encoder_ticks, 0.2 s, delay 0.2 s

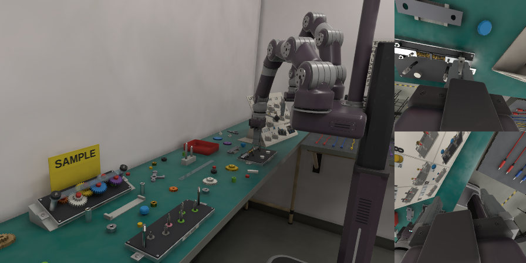R joints 47 16 28 119 -1 17 9, 256 -401 176, -1 0 -100, -82 -57 0, 94. L joints -49 54 22 76 -1 28 50, 358 -149 56, 0 0 -100, 1 -100 0, 13. Torso joints 785. Base. Camera -110 1222 450, 50 -83 -24, -85 -52 4
2584,2228,2371,3407,2040,2236,2150,94,1494,2668,2300,2908,2041,2364,2615,13,785,0,0,2048

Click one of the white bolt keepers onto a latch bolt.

2584,2228,2371,3407,2040,2236,2150,94,1494,2685,2302,2897,2040,2357,2615,8,785,0,0,2048
